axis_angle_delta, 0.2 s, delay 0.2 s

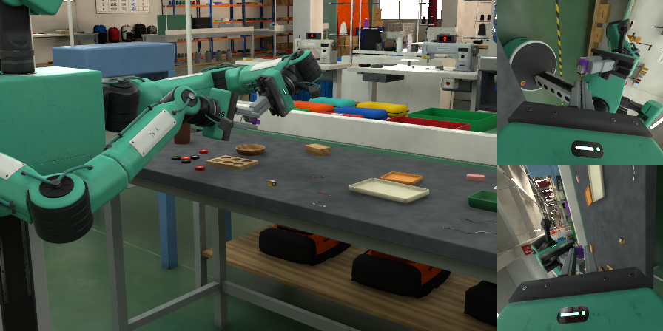R 418 383 200, 16 95 -26, -6 -26 -96, 16. L 382 412 204, -16 -86 -49, -8 -48 87, 1. Camera 1403 -721 458, -65 72 -24, 74 67 -1

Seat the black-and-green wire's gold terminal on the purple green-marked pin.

right position: 0.0 0.0 0.0; gripper: 0.0
left position: 0.6 -0.1 0.0; gripper: 0.0
